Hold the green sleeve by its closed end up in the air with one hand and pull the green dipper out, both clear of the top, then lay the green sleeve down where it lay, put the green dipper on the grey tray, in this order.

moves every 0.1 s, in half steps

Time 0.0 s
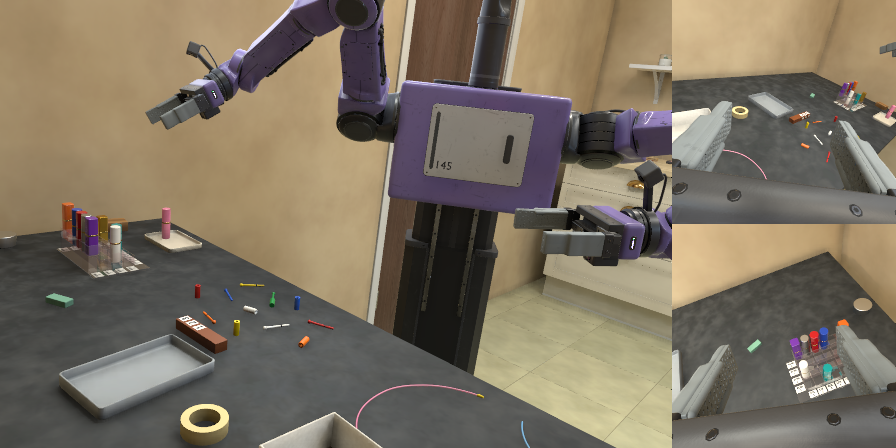C516 R412536532429551452446504584094e506471507 L570548432400507496496497600094e682506482

hold
Re504486514
Re511464540
Re517448564
Re519442578
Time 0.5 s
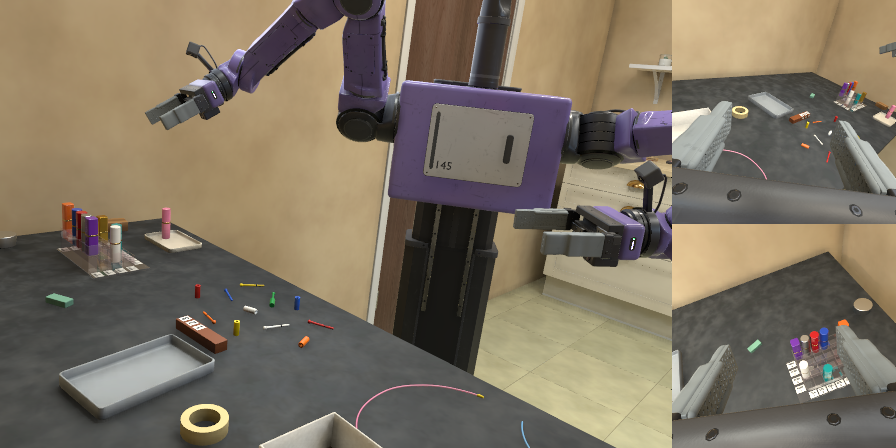C516 R412536532429551452446504584094e507466512 L570548432400507496496497600094e682506482

Re519444583
Re518450588
R503502497501500498460e516464571 L499502502501500498460
R506506489505496497460e516482537 L496504502505498497460
R516516474512492495460e518500500 L489512507512494495460
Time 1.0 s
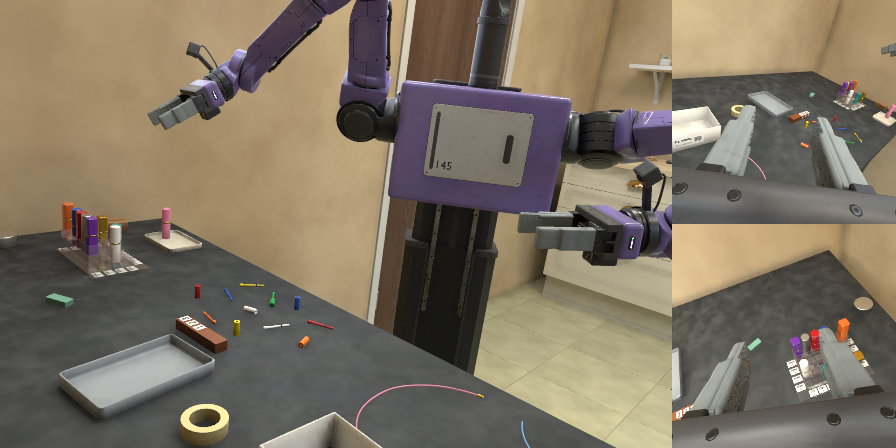C516 R413537531430552452445503583054e510457527 L570548432400508496495495600054e682505482

R526526454519486493486 L481522507520490491480
R537538437525482489500 L474530512530488489500
R548548423530476486500 L467536514536484485500
R558556418533472483500 L463538519540482486500
R563560417534470481500 L461540522541480485500
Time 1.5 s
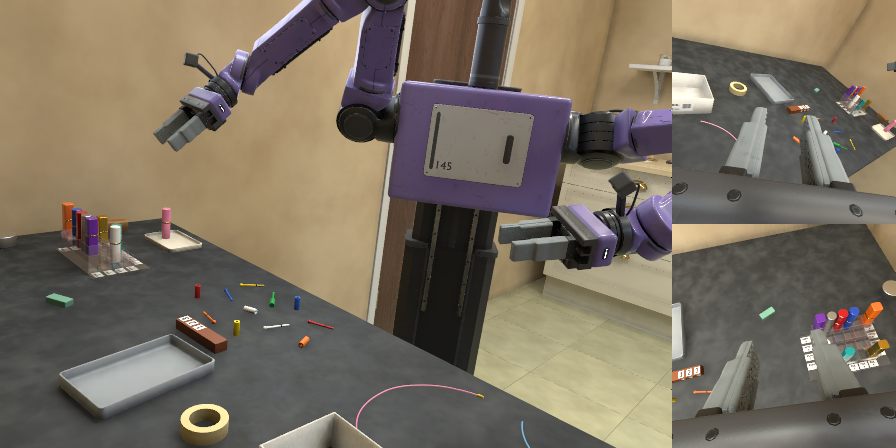C516 R422546517442567454432492573050e518461519 L563555435402518489484473595034e679504481

R569564420534468481500 L464538522540478486500
R575566425533466483500e539520475 L464536522537478487500
R580568429528464482500e530504499 L472530518532480490500
R585568435525464482500e515488520 L479524516525484492500
R590570439523462482500e508492515 L485514511517490496500
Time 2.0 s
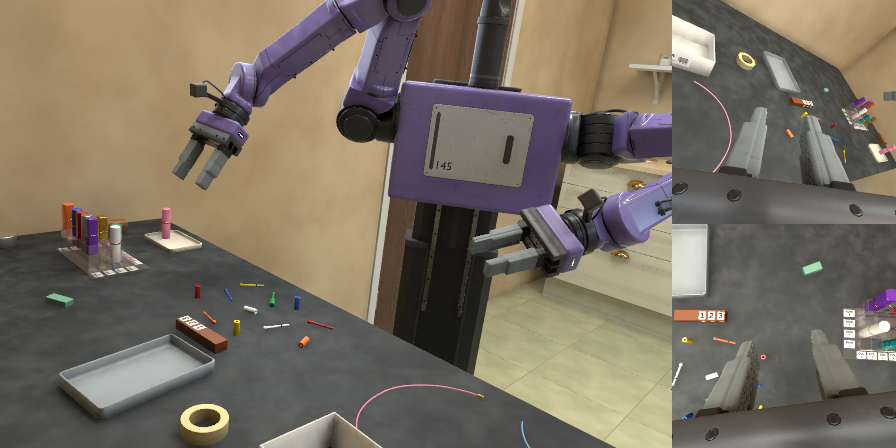C516 R439560501462583459415487552050e526465515 L557562439406529481468453582034e677508479

R594572443520458483500e496488515 L492506506
R596576447517456483500e481490510
R596580450513456482500e472494503
R596584453508456484500e465504489
R595588457504454485500e458514475
